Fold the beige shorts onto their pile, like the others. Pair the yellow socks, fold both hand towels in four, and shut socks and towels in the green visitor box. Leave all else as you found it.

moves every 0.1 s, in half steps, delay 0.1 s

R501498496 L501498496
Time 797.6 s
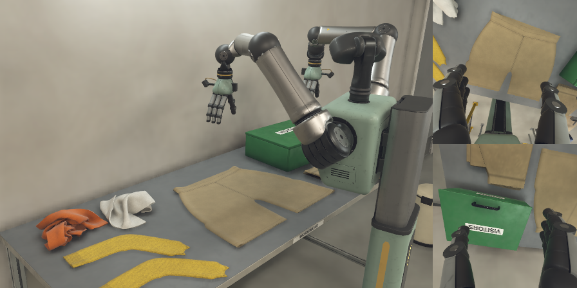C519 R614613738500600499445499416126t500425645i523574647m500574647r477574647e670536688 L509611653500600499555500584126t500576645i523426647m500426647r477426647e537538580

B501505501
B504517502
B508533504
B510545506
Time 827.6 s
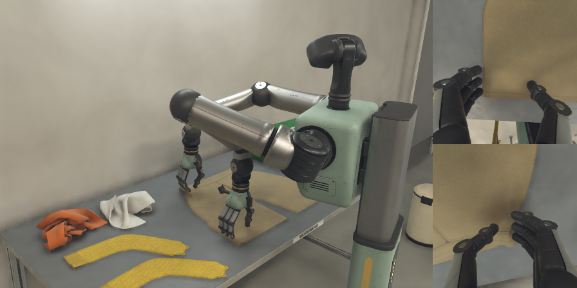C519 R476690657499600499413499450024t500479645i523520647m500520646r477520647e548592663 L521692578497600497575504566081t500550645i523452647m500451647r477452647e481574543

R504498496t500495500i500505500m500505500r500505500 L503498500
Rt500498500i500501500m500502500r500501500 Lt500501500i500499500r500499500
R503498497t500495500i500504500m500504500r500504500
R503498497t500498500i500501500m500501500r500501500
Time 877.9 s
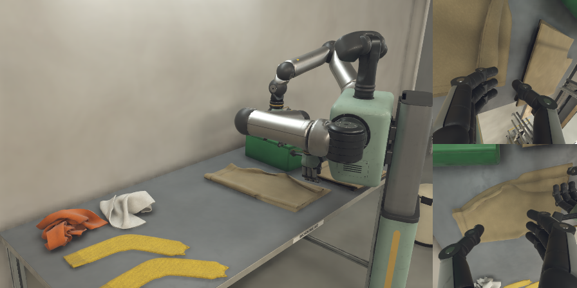C519 R567650694500600500571500429083t500449645i523550647m500550647r477550647e630558728 L610683671533588533557454568025t500522645i523479646m500480647r477480647e530602603

hold
hold
L499502499501502499500
L494508497
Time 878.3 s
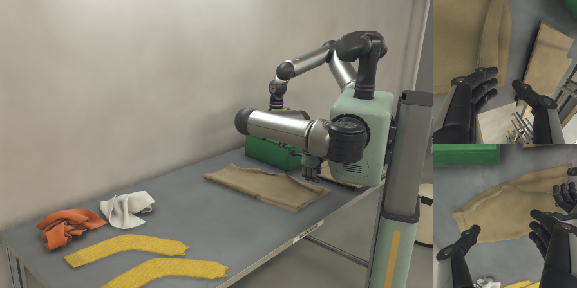C519 R567650694500600500571500429089t500446645i523552647m500552647r477552647e630558728 L610683671534588533557453568025t500522645i523479646m500480647r477480647e529603603

L489512498503502500500
L487516499504502498500
L487518499504502498500
L486520498503502500500
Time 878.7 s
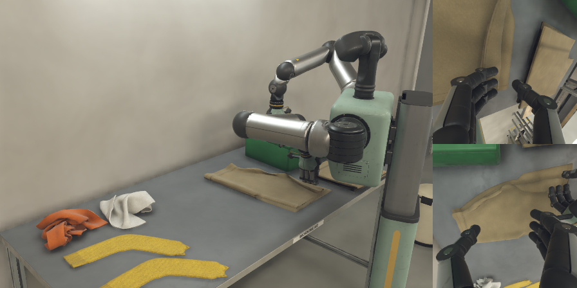C519 R566650694500600500571500429089t500446645i523552647m500552647r477553647e630558728 L607687671535587534557451566025t500522645i523479646m500480647r477480647e527606600

L489518498503502500500
L494516497503502500500
L497514497
L500512500
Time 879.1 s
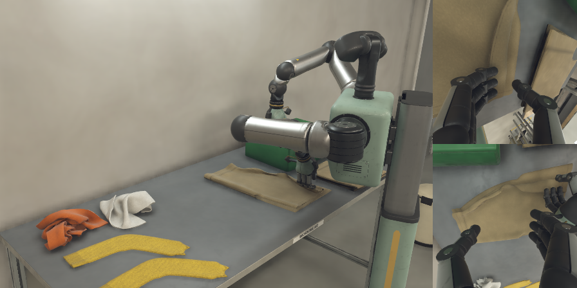C519 R567650694500600500571500429089t500446645i523552647m500552647r477553647e630558728 L605690671535587535558450564025t500522645i523479646m500480647r477480647e526608598

L501510499
L501510499
L501510499i500500501m500499500
L501508499m500498500
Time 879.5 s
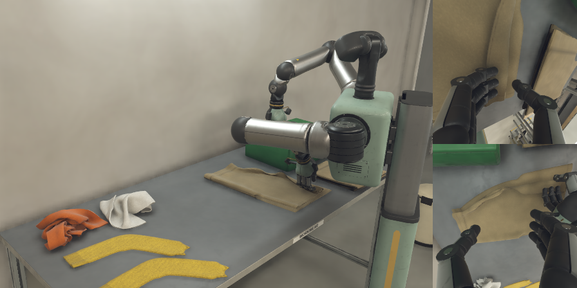C519 R567650694500600500570500429089t500446645i523552647m500552647r477553647e630558728 L606693671535587535558450564023t500522645i523479646m500481647r477480646e527610599

hold
Lm500497500
Lr500499500
Lm500496501
hold
Lm500496501
hold
L501502499r500499501
Lm500497501
hold
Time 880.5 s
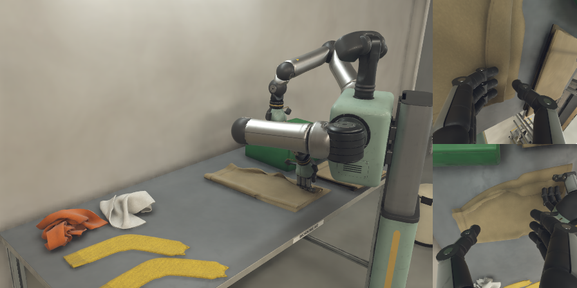C519 R567650694500600500571500429089t500446645i523552647m500552647r477553647e630558728 L606693671535587535558450564025t500522645i523480647m500479646r477480647e527610599

Lr500499500
Li500499500m500497501
hold
L503502500
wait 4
L503500500
L506500503
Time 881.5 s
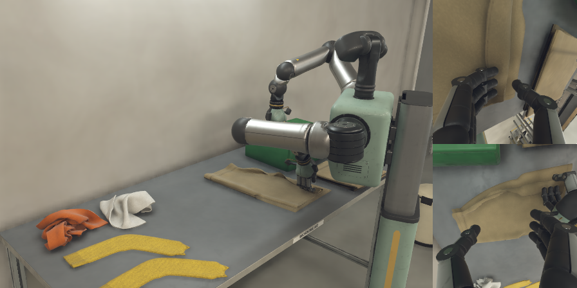C519 R567650694500600500571500429089t500446645i523552647m500552647r477553647e630558728 L606693672535587535558450564025t500522645i523480646m500479646r477480647e527610599

L509500505r500499500
L511500505m500497501
L511498505
L510498507m500498501
